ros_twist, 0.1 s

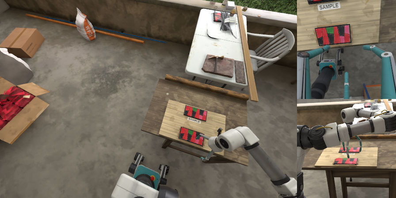R 415 -283 143, 0 1 -100, -53 -85 -1, 126, tips 0 -70 200, 60 35 200, -60 34 200. Base. Camera 181 16 1025, 43 18 -89, 39 -92 -1

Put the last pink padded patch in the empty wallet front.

twist: {linear: {x: -0.016, y: -0.116, z: 0.124}, angular: {x: 0.00, y: 0.00, z: 0.00}}
gripper: {position: 0.156}
thumb: {thumb_x: 0.000, thumb_y: -0.055, thumb_z: 0.000}
index: {index_x: 0.053, index_y: 0.031, index_z: 0.000}
middle: {middle_x: -0.050, middle_y: 0.028, middle_z: 0.001}
cmd_vel: {linear: {x: 0.000, y: 0.000}, angular: {z: 0.00}}
